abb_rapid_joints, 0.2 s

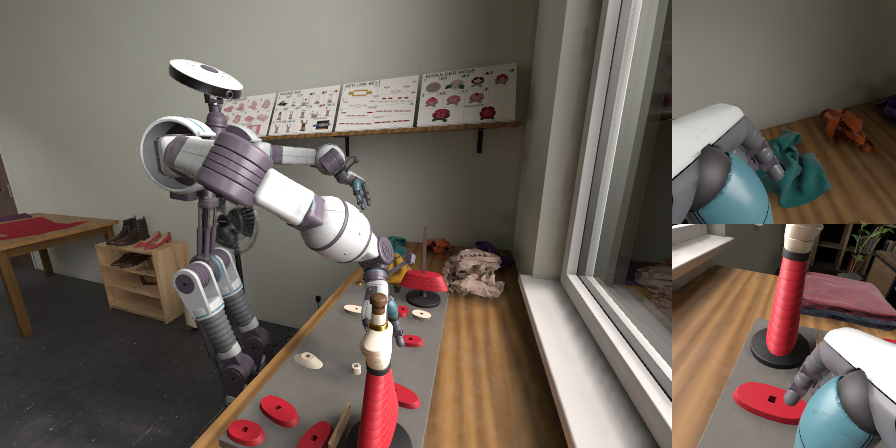R joints 99 47 -124 95 -122 89 0, 668 -444 887, 34 -17 -93, -42 -91 1, 41, tips 22 16 153, 21 100 155, 9 54 93. L joints 91 55 -87 133 47 -115 153, 572 244 1123, 38 -9 -92, -24 -97 0, 43, tips 22 -14 153, 22 -101 155, 9 -54 93. Torso joints 554. Base. Camera 639 -1113 1378, -14 96 -25, 99 14 -4
T_ROB_R: MoveAbsJ [98.9,47.4,-124.3,95.1,-121.9,89.4,0.5], vmax, fine, tool0;
T_ROB_R: g_MoveTo 40.7;
T_ROB_R: Set_thumb [21.8,15.8,153.4];
T_ROB_R: Set_index [21.2,99.5,154.8];
T_ROB_R: Set_middle [8.8,54.2,92.9];
T_ROB_L: MoveAbsJ [90.6,54.8,-86.5,133.3,46.6,-114.6,153.5], vmax, fine, tool0;
T_ROB_L: g_MoveTo 43.2;
T_ROB_L: Set_thumb [21.7,-14.2,153.2];
T_ROB_L: Set_index [21.6,-101.4,154.6];
T_ROB_L: Set_middle [8.5,-54.4,92.7];
Set_torso [554.3];
Set_base [0.0,0.0,0.0];

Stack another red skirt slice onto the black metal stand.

T_ROB_R: MoveAbsJ [97.6,50.1,-125.1,92.9,-124.4,86.0,-1.5], vmax, fine, tool0;
T_ROB_R: g_MoveTo 41.2;
T_ROB_R: Set_thumb [21.7,15.9,153.4];
T_ROB_R: Set_index [21.2,99.7,154.9];
T_ROB_R: Set_middle [8.8,54.3,92.3];
T_ROB_L: MoveAbsJ [90.6,54.9,-86.5,133.3,46.5,-114.6,153.5], vmax, fine, tool0;
T_ROB_L: g_MoveTo 42.8;
T_ROB_L: Set_thumb [21.6,-14.3,153.2];
T_ROB_L: Set_index [21.5,-101.1,154.6];
T_ROB_L: Set_middle [8.5,-54.6,92.3];
Set_base [-0.1,-0.1,0.0];
